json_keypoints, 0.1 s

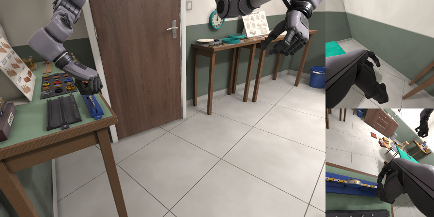R 347 -426 919, 0 -4 -100, 20 98 -4, 0, tips 15 39 108, 21 51 110, 5 43 71, -11 40 63, -27 38 57. L 608 106 1056, -28 -57 -77, -93 36 7, 32, tips 15 -14 109, 24 -79 111, 5 -43 74, -11 -40 66, -27 -38 59. Base. Camera 1064 -370 1197, -85 26 -47, 32 94 -6
{"right": {"points": [346.4, -421.1, 1038.5, 344.8, -435.6, 918.9, 348.8, -416.0, 918.2], "thumb": [15.5, 38.9, 108.3], "index": [21.2, 50.9, 109.6], "middle": [5.0, 43.5, 71.2], "ring": [-11.4, 40.2, 63.4], "little": [-27.1, 37.7, 57.2]}, "left": {"points": [640.9, 174.8, 1148.8, 583.3, 115.5, 1058.0, 631.8, 97.1, 1054.2], "thumb": [15.2, -13.9, 109.4], "index": [23.8, -78.6, 110.6], "middle": [5.0, -43.3, 74.2], "ring": [-11.3, -39.8, 65.9], "little": [-27.1, -38.0, 59.2]}, "base": [0.0, 0.0, 0.000]}

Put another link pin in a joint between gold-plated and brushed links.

{"right": {"points": [346.9, -421.2, 1035.3, 345.9, -437.1, 915.9, 349.9, -417.4, 914.9], "thumb": [15.6, 39.7, 108.1], "index": [21.2, 49.9, 108.5], "middle": [5.0, 43.5, 71.1], "ring": [-11.4, 40.2, 63.3], "little": [-27.1, 37.7, 57.7]}, "left": {"points": [641.0, 175.1, 1148.8, 583.1, 115.8, 1058.1, 631.9, 97.2, 1054.2], "thumb": [15.3, -13.8, 109.4], "index": [23.4, -78.8, 110.4], "middle": [5.0, -43.3, 74.3], "ring": [-11.3, -39.8, 66.0], "little": [-27.2, -37.9, 59.3]}, "base": [0.0, -0.1, 0.000]}
